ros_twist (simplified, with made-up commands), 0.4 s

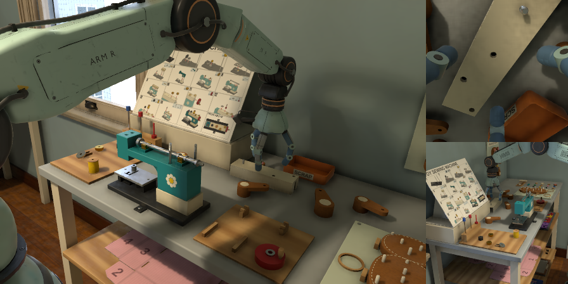R 658 -73 55, 0 0 -100, 100 6 0, 86, tips 0 -51 147, 44 26 146, -45 26 147. Base. Camera -125 -429 435, 76 53 -37, 58 -81 5

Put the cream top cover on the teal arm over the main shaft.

twist: {linear: {x: 0.000, y: -0.001, z: -0.017}, angular: {x: 0.00, y: 0.00, z: 0.00}}
gripper: {position: 0.087}
thumb: {thumb_x: 0.000, thumb_y: 0.000, thumb_z: 0.000}
index: {index_x: 0.000, index_y: 0.000, index_z: 0.000}
middle: {middle_x: 0.000, middle_y: 0.000, middle_z: 0.000}
cmd_vel: {linear: {x: 0.000, y: 0.000}, angular: {z: 0.000}}
